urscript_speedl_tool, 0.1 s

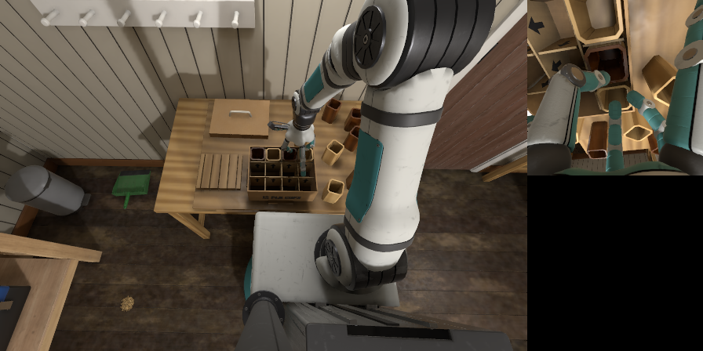R 125 748 465, 1 100 2, 90 -2 45, 32, tips 0 -24 147, 109 -35 133, 14 20 147, -14 20 146, -112 -37 129. Base. Camera 902, 0 91 42, 100 0 0

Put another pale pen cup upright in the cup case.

speedl(in_tool([-0.041, 0.227, 0.019, 0.01, -0.01, 0.67]), a=5)
rq_move(203)
set_thumb([0.000, 0.000, 0.000])
set_index([0.000, 0.000, 0.000])
set_middle([0.000, 0.000, 0.000])
set_ring([0.000, 0.000, 0.000])
set_little([0.000, 0.000, 0.000])
set_base([0.000, 0.000, 0.00])
